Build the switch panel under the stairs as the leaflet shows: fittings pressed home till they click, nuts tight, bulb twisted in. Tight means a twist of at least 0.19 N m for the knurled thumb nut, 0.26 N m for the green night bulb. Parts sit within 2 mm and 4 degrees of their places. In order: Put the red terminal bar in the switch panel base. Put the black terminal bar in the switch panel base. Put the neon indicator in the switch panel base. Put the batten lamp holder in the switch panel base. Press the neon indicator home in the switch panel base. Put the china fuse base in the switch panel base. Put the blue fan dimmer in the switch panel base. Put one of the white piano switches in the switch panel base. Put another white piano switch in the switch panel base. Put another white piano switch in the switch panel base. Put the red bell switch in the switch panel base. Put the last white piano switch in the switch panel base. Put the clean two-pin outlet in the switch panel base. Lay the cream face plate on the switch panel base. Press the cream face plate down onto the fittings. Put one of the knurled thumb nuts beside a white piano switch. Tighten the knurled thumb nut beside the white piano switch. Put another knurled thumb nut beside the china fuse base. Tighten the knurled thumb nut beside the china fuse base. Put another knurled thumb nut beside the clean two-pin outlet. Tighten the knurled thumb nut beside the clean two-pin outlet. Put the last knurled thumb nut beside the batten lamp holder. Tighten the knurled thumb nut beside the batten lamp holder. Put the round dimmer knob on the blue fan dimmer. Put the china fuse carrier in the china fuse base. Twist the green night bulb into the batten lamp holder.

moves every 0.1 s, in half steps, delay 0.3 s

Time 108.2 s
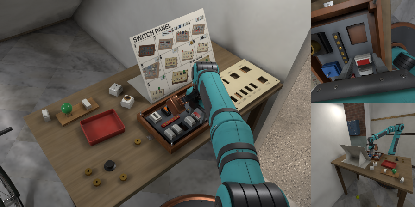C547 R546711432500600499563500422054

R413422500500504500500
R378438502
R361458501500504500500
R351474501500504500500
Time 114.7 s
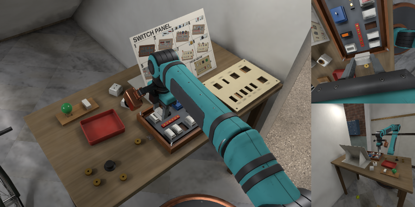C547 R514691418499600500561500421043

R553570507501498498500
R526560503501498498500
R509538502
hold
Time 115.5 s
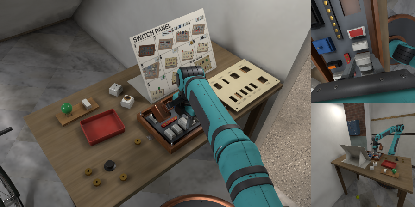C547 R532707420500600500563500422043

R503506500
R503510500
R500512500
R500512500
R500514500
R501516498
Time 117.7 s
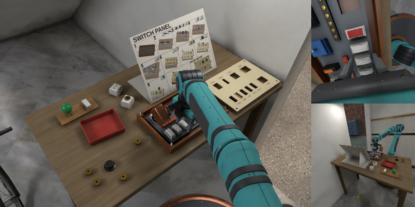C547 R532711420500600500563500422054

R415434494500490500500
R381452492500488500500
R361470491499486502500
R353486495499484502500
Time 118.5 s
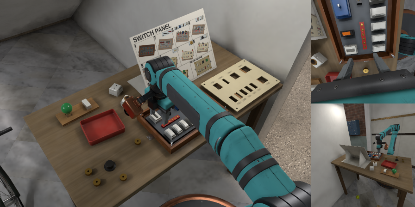C547 R501698419501600500571499430059

R371500571499480502500
R385500592499480502500
R401500608500480503500
R412500619500482503500
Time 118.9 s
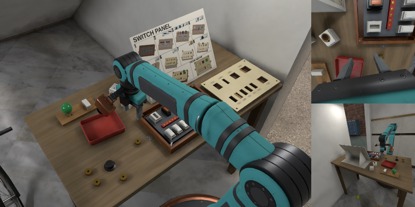C547 R476698427501600500579499439059

R423500625500484503500
R431502622502486501500
R438506612502488501500
R450514591502492501500
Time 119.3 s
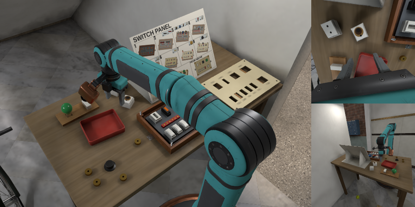C547 R459698447500600500586500448059

R463524568502494501500
R488530544
R507528529
R522520523
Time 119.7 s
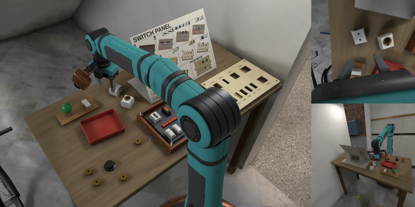C547 R450701464500600500588500453059

R531510522
R534506525
R532504523
R528506520
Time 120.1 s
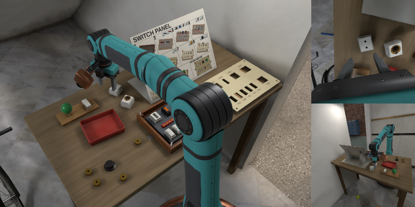C547 R452705470500600500589500454059

R523508516
R515506510
hold
hold
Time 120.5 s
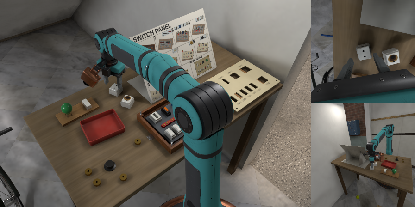C547 R457706474499600500589501454059

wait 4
R500496497
hold
hold
hold
R501512496
R502526497500498500500
R502534497
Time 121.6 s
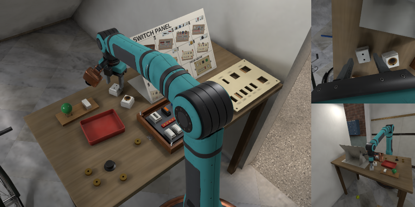C547 R458707474500600500589500454059

R501530498
R501518496
R501508496500500500475
hold
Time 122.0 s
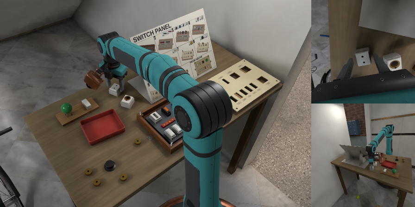C547 R458712474500600500589500455059

hold
hold
R500496497
R492490491
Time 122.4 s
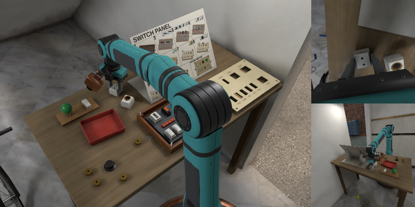C547 R459713474500600500589500455043

R483482483
R472482475
R462484467
R459482465
R463474463
R484454462500502500500
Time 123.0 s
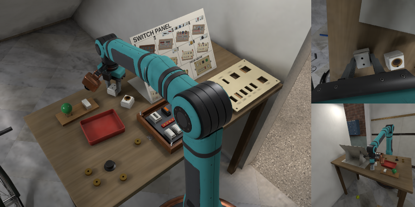C547 R455711471500600500589500455043

R511438455500504500500
R545434431500506500500
R572444404500510500500
R590462385500512500500
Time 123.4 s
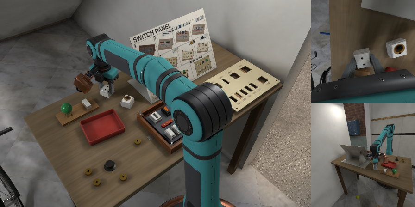C547 R450706465500600500589500454043

R596476377500514500500
R599488377498514499500
R603494378498514499500
R611496387498516499500
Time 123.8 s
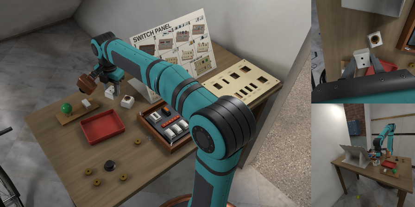C547 R462697449500600501586501449043

R622498398500516500500
R635498421500516500500
R645498444500516500500
R649498473498518499500
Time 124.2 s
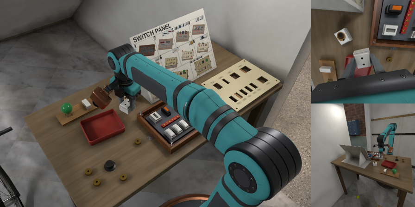C547 R481697428500600500581500442043

R649498499498518499500
R646498525500516497500
R641498544500514497500
R639498557501514496500
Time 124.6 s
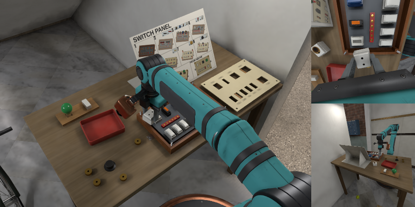C547 R505697419499600500575501434043

R637498566501514496500
R637500572501512496500
R641504574500512497500
R630516568501510498500
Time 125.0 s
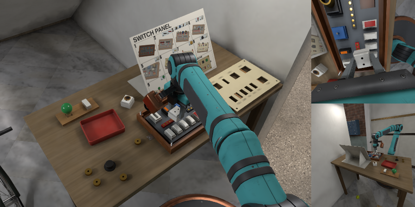C547 R530697426499600500569501427043

R610534557
R574546539501504496500
R539552521
R517542508
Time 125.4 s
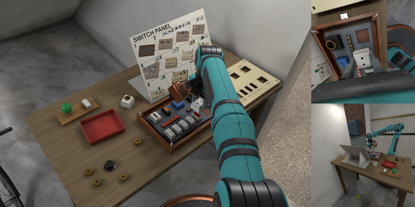C547 R552698438498600500564501423043

hold
R503506500502500501500
hold
hold
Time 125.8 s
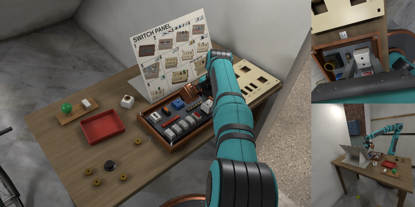C547 R559706442500600500563499422043

hold
R500500497
R500502497
R500506497
R500508497
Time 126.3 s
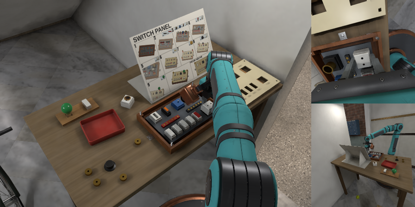C547 R560707442500600500563500422043

R501510498
R501512498
R501512498
R501512498
